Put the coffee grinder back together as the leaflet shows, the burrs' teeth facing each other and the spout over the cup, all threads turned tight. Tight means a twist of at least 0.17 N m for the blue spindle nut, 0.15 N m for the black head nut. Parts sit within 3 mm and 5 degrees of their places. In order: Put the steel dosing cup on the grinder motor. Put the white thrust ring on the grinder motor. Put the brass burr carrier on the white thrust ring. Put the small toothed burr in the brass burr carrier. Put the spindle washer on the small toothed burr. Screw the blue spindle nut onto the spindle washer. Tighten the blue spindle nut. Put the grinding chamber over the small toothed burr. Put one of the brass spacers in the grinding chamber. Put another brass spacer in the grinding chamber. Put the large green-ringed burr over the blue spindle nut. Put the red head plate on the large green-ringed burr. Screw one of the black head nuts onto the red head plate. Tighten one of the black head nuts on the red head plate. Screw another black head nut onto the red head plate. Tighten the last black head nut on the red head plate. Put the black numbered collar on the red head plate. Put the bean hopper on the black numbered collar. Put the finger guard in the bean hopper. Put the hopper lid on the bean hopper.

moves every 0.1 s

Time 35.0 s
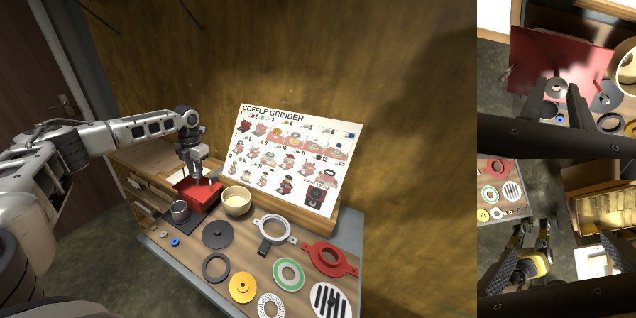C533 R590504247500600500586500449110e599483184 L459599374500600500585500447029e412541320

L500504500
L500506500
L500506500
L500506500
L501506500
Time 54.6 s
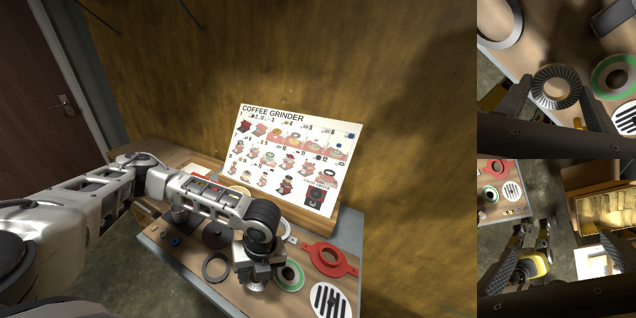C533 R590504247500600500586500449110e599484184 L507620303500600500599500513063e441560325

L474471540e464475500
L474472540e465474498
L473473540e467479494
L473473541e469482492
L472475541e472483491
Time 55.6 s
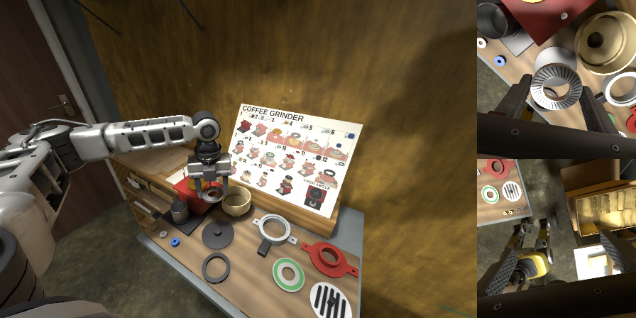C533 R590504247500600500586500449110e599484184 L477593348500600499599500513063e411540319

L471484544
L470488545
L470497545
L472507542
L480520531
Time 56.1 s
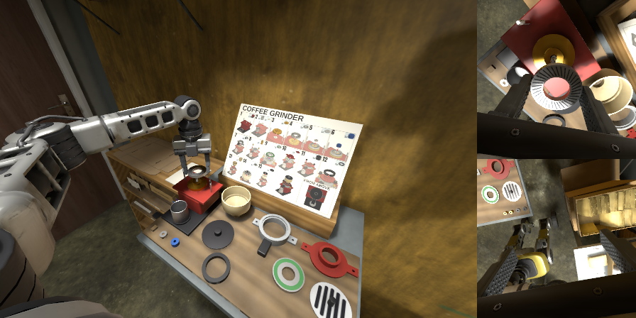C533 R590504247500600500586500449110e599484183 L461592371501600499599500513063e411539319

L489529518
L495528507
L499522501
L501512500
hold
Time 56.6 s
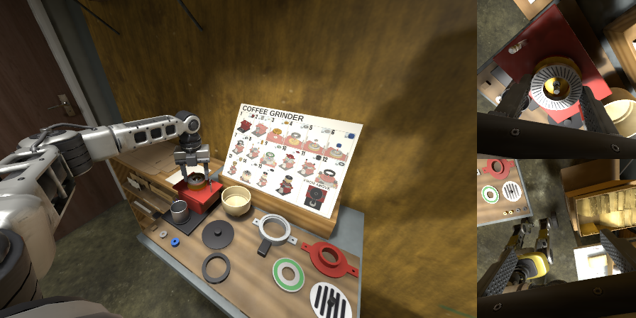C533 R591504247500600500586500449110e599484183 L459603374500600500599500513063e413543319

hold
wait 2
L500501500
L500502500
L500503500
L500503499
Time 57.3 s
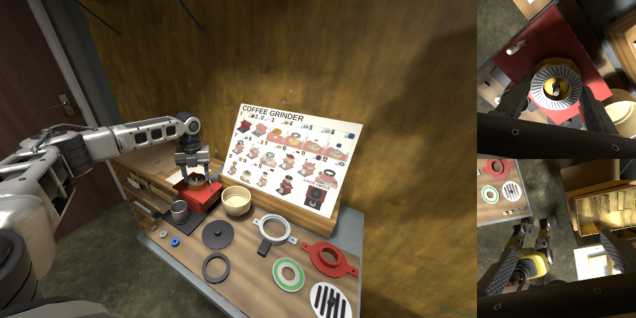C533 R590504247500600500586500449110e599484183 L459604374500600500599500513063e413543320

L500503499
L499502500e499496500
L499502500
L500502500
L501504500
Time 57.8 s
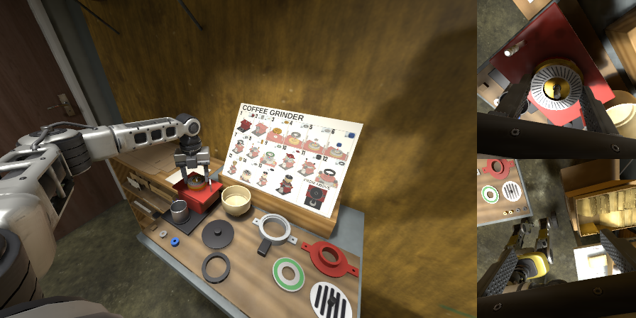C533 R590504247500600500586500449110e599483184 L459605374500600500599500513063e413542320

L500505500
hold
L500500500
hold
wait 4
L500500500500500500511
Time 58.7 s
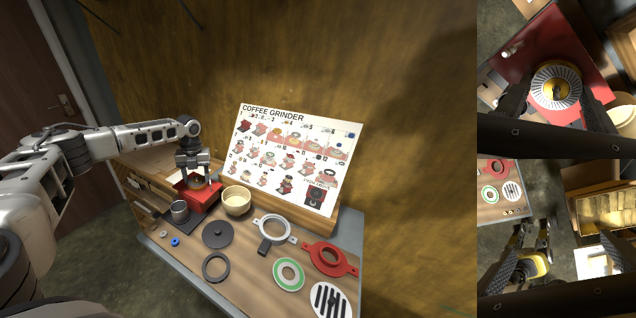C533 R590504247500600500586500449110e599483184 L459606374500600500599500513064e413543320

hold
hold
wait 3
L500491500
L498482498500501500500
L492480489500505500500
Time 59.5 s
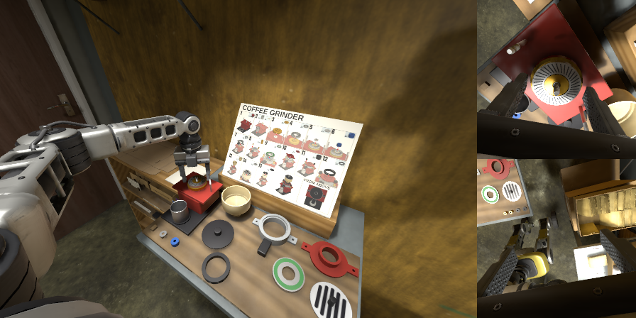C533 R591504247500600500586500449110e599483184 L459602374500600500599500512074e412542319

L485486478500510500500
L479497468500514500500
L475507462500516500500
L474514460500516500500
L474518460499516500462
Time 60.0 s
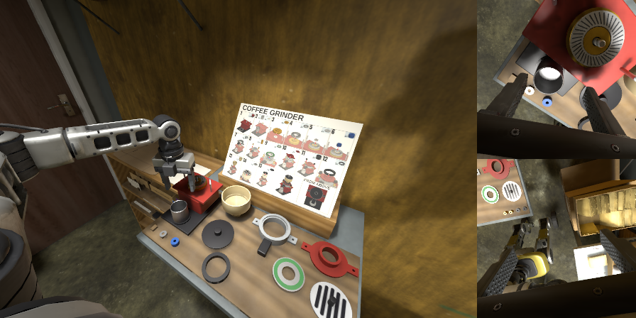C533 R590504247500600500586500449110e599483184 L448602357500600501599500487074e396538307

L475521462499516500500
L476523465499515500500
L480524470500515500500
L485524477500516500500
L491521486499516500500
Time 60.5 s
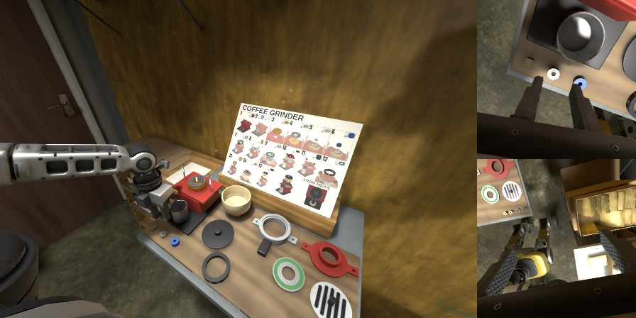C533 R590504247500600500586500449110e599483184 L436614340500600501591500459036e387534294

L495517493499514500500
L498510498500509500500
hold
hold
L500509500
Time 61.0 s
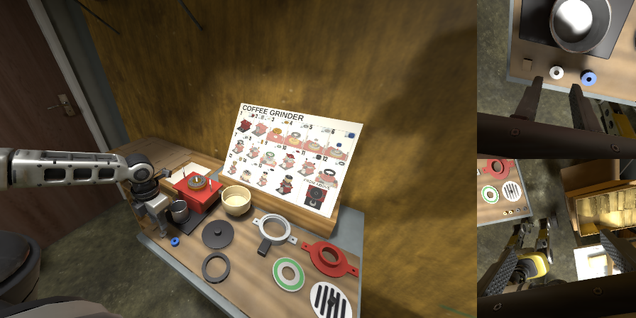C533 R590504247500600500586500449110e599483184 L435619338500600500584500446036e386534294

L500518500
L500522500
L500521500
L500517500
L500512500
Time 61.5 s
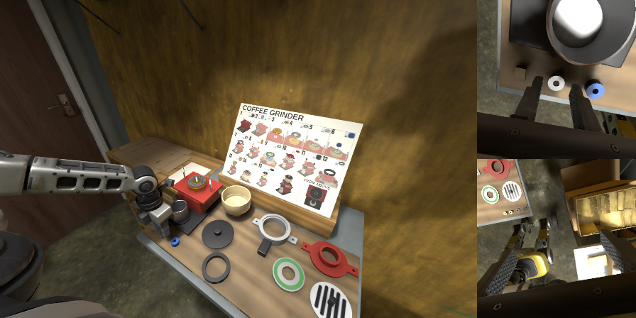C533 R590504247500600500586500449110e599483184 L435629338500600500584500446036e389537297

L500507500
L500504500
hold
hold
L500500500
hold
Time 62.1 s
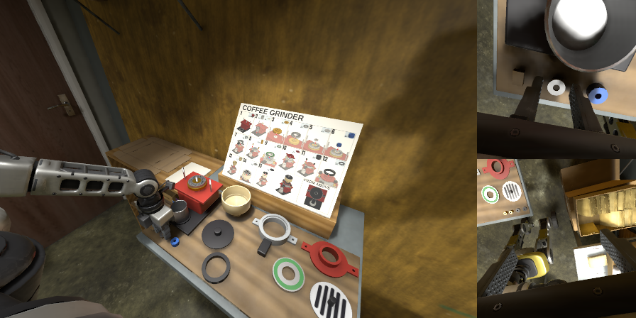C533 R590504247500600500586500449110e599483184 L435631338500600500584500446036e389538298

L500500500500500500464
hold
hold
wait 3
L500491500
L501480501
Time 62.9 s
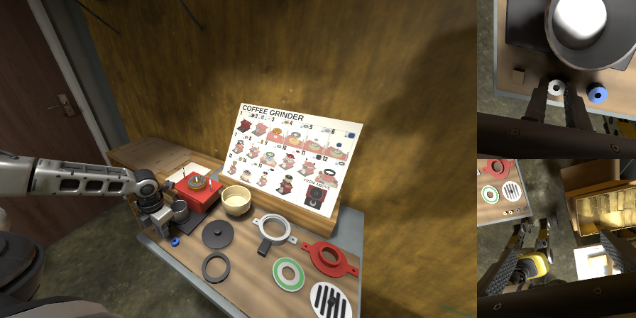C533 R590504247500600500586500449110e599483184 L435630338500600500584500446022e389537297

L503470505
L506464509
L509460514
L513460519
L516463524
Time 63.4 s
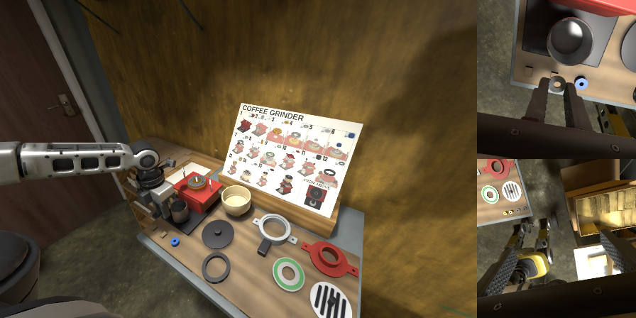C533 R590504247500600500586500449110e599483184 L439610344500600500584500447021e388535297

L519466528
L521471532
L523475535e524504529
L524481537e529503530
L525486538e531501529
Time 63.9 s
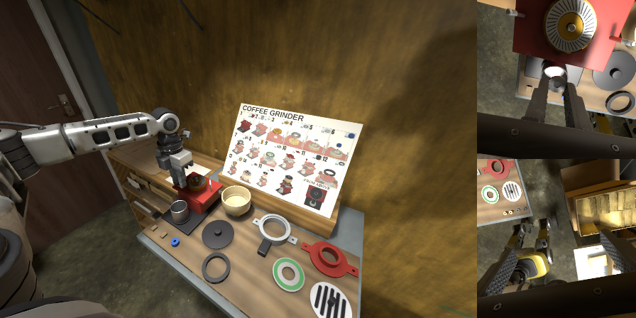C533 R590504247500600500586500449110e599483184 L451595362500600500584500446021e400538310

L523496533e531504525
L519502528
L512510518
L506513510
L501509504
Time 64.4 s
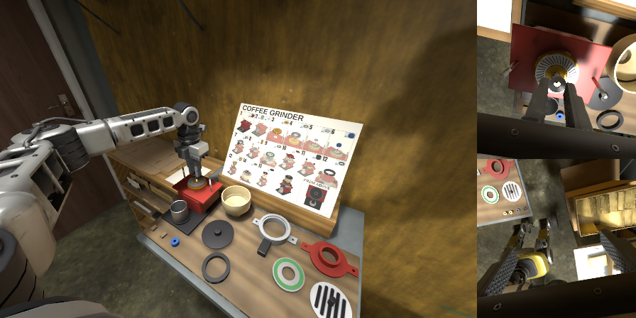C533 R590504247500600500586500449110e599483184 L459597374500600500584500446021e412541320

L500503501
hold
hold
L499501498
L498501496
hold
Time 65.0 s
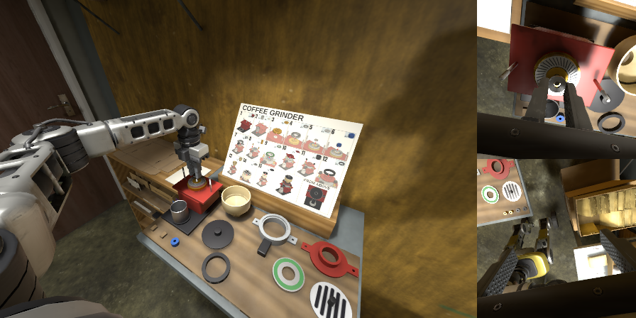C533 R590504247500600500586500449110e599483184 L459598374500600500584500446021e412541319

hold
hold
hold
L500501500
L500502500
L500504500
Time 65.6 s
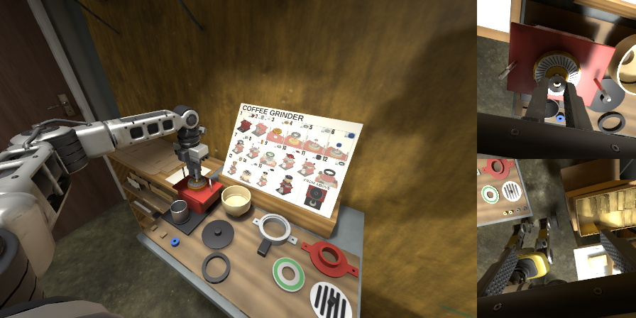C533 R590504247500600500586500449110e599483184 L459599374500600500584500446021e412541319

L500505500
L500505500
L500505500
L500506500
L500506500
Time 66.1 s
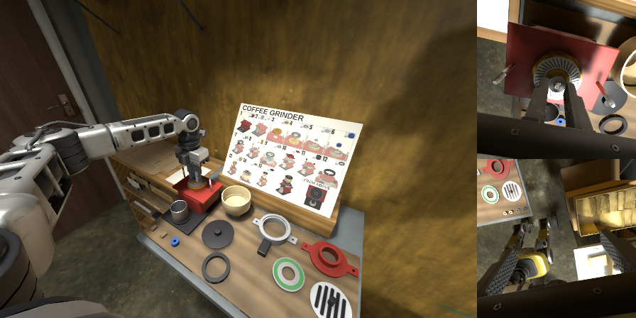C533 R590504247500600500586500449110e599483184 L459602374500600500584500447021e412542319

L500506500
L500506500
L500506500
L500505500
hold
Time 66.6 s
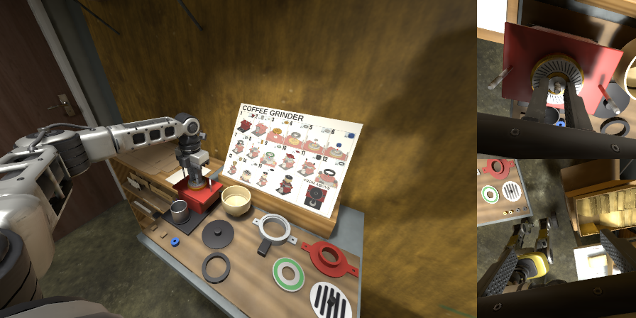C533 R590504246500600500586500449110e599483184 L459604374500600500584500447021e412543319

L500500500
hold
hold
hold
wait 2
L500500500500500500512
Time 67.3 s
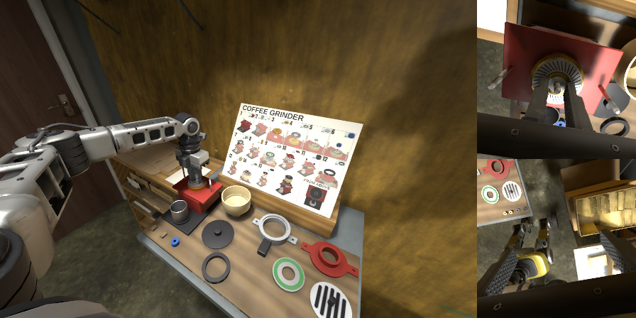C533 R590504247500600500586500449110e599483184 L459604374500600500584500446024e412543319

hold
hold
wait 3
L500492498500498500500
L499484495500496500500
L495486482500494500500
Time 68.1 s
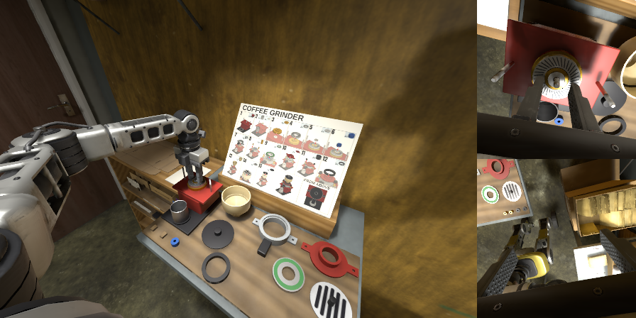C533 R590504247500600500586500449110e599483184 L459601373500600500586500449033e411542318

L491495469500493500500
L488505461500492500500
L488512459500492500503
L489518458499492500500
L489521459499492499500
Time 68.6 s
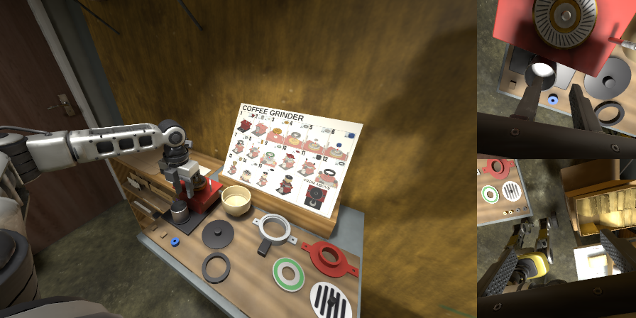C533 R591504247500600500586500449110e599483184 L453604353500600501592500462036e397539308

L489523460499492499500
L489523462500493500500
L491522467500493500500
L493521474499492500500
L495518482499492500500
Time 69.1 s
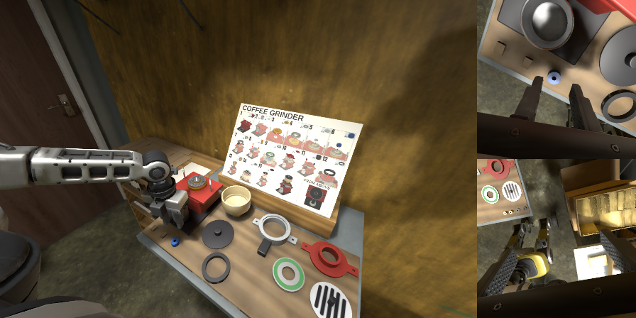C533 R590504247500600500586500449110e599483184 L448616334500600500597500476036e390537299

L497514489500493500500
L498508495500495500500
hold
hold
hold
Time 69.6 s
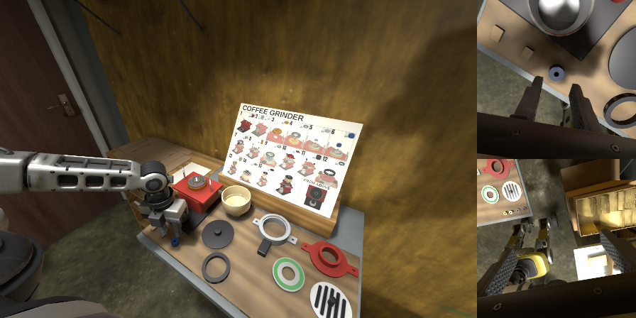C533 R590504247500600500586500449110e599483184 L447620331500600500599500483036e389537298

L500509500
L500518500
L500522500
L500521500
L500517500
